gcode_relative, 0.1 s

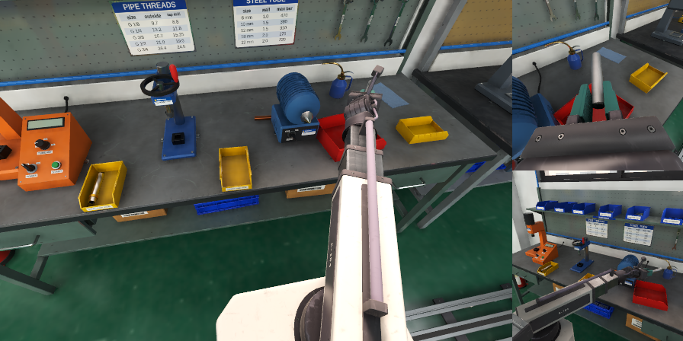R 668 -346 262, 76 -61 -24, -59 -79 15, 20. Base. Camera 31 156 712, 64 -11 -76, -18 -98 0

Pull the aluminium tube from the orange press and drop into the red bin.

G91 G1 X3.7 Y-20.2 Z-13.3 A5.1 B1.7 C-3.9 S0.5
